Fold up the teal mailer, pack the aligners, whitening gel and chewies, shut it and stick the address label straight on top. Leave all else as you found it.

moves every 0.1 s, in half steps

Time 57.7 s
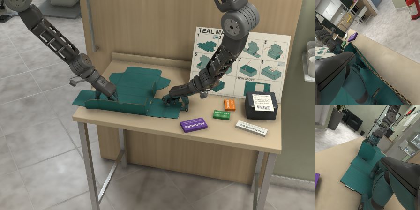C536 R514751585477597506406477524029t516515608i516575607m506543574r490540566e565631543 L442750593510598520410500544068t517511622i516399625m506456574r490460566e366628599

R489482500509500540500t498505498 Li504510503
R487476501508500538500t499506498
R483474501509500535500t499507497
R480470505508500527500e492506510
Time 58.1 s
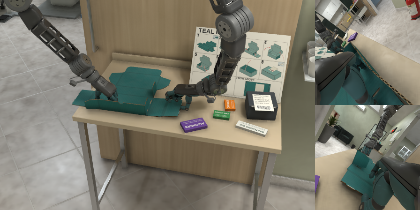C536 R514747585455589511414454522027t516517607i516575607m506543574r490540566e561633544 L442750592510598520410500544068t516511622i515399625m506456574r490460566e366628599

R474468505505500520500t500507497e501500502 Li504508502
R472468506503500512500t500505498e507494492
R468472506501500508500e507494486 Li505507502
R461476507e505494487
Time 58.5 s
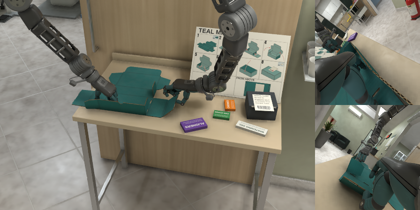C536 R509740586449585513417448521022t516522605i516575607m506543574r490540566e563632542 L441750592509598520410500544068t516511622i515399625m506456574r490460566e366628599

R462482508t500501500 Li505507502
R470486507t500499501 Li505507502
R473490508499500498500
R468494508500500496500t500498501
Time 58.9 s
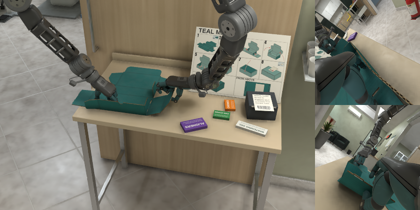C536 R502737588450586512417448521023t516521605i516575607m506543574r490540566e563631541 L441750592509597521410499543067t516509623i515398625m506456574r490460566e366628598

R470496507499500492500t500498501
R469492505497500488500
R470482507495500485500t500499501 Li506509502
R468472508495500480500
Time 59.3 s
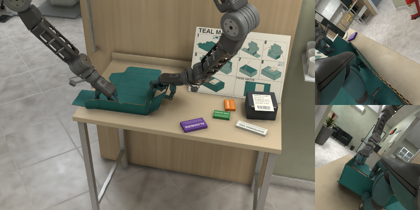C536 R496735589458590510413457522026t516519606i516575607m506543574r490540566e564630539 L441750592509597520410499543068t516509623i515397624m506456574r490460566e366628598

R467466510494500476500
R465464509494500476500e547478527 Li506510503
R463466510496500476500e547482547 Li506511504
R465474509495500480500e537490553 Li506511503
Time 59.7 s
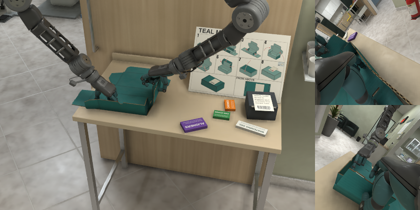C536 R489728591475597507406474523026t516518607i516575607m506543574r490541566e573625544 L441750593509597520410499543067t516510623i515398625m506456574r490460566e366628598

R468482508495500485500e523498551
R475488507497500488500e510502537
R481490506499500492500t500500499e498504514
R496494500e498500501 Li505511503
